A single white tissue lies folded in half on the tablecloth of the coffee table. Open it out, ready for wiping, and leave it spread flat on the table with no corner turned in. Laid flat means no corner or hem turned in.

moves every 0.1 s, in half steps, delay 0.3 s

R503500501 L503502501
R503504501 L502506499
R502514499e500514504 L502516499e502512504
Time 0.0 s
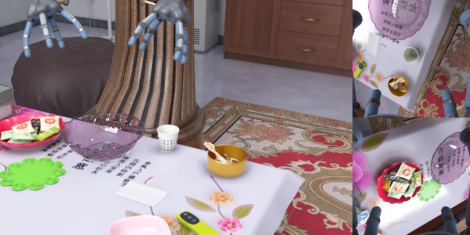C524 R393617681531592475505472404196t500390679i609500679m500609679r391500679e404574794 L490612642470590469445510583195t500610679i610500679m500390679r390500679e533568763

R502528499e500528504 L502528499e502526505
R503540501e501538506 L503540501e504536505
R503548501e499540507 L503550501e505538506
R503552501e499542507 L503554501e503540507
R502548499e501542506 L502550499e502540505
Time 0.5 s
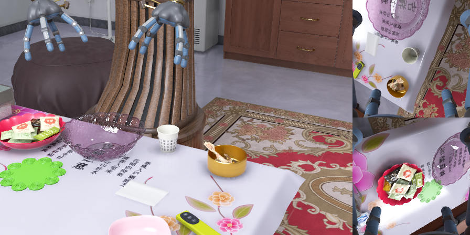C524 R393623681531592475505472404196t500390679i609500679m500609679r391500679e404580794 L490617642470590469445510583195t500610679i610500679m500390679r390500679e533573763

R500544500e501540506 L502544499e502540505
R503542501e500540504 L502542499e502538505
R503538501e500540504 L503540501e503538503
R503538501e500540504 L503540501e503538503
R502538499e500540504 L502540499e502538504
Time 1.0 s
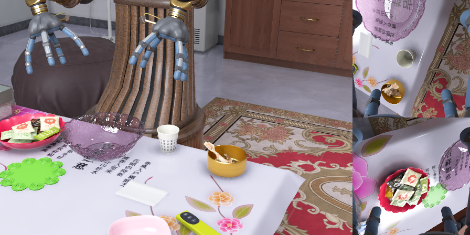C524 R393636681531592475505472404196t500390679i609500679m500609679r391500679e404591795 L490630642470590469445510583195t500610679i610500679m500390679r390500679e533585763

R502542499e498540505 L502542499e502538504
R502542499e498540505 L502544499e502538505
R503540501e500540504 L503542501e504538505
R503538501e500540504 L503540501e503538503
R503536501e500540504 L502538499e502540504
